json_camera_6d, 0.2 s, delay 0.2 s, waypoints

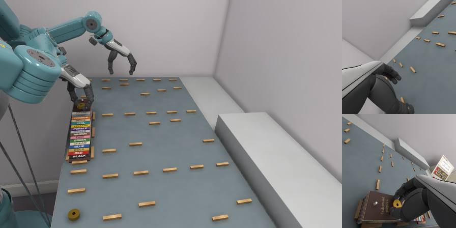R -301 -33 812, -9 85 52, 95 23 -21, 17, tips 17 31 124, 24 62 125, 6 63 125. L -212 -182 1034, -10 85 52, -96 5 -26, 66, tips 15 -7 124, 21 -87 126, 4 -87 125. Base. Camera 512, 10 -85 -52
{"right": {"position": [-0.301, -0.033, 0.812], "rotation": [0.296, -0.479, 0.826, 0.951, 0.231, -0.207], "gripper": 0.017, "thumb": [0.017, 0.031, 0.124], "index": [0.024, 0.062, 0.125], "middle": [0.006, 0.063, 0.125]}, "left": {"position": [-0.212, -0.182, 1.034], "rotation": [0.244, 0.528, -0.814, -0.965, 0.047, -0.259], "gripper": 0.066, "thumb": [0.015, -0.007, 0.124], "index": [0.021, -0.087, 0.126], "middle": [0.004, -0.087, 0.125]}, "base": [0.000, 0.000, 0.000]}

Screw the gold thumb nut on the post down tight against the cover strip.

{"right": {"position": [-0.302, -0.032, 0.812], "rotation": [0.218, -0.496, 0.840, 0.972, 0.191, -0.140], "gripper": 0.018, "thumb": [0.017, 0.030, 0.124], "index": [0.024, 0.063, 0.125], "middle": [0.006, 0.064, 0.126]}, "left": {"position": [-0.212, -0.183, 1.034], "rotation": [0.244, 0.538, -0.807, -0.965, 0.053, -0.257], "gripper": 0.065, "thumb": [0.015, -0.007, 0.124], "index": [0.022, -0.087, 0.126], "middle": [0.003, -0.088, 0.125]}, "base": [0.000, 0.000, -0.001]}
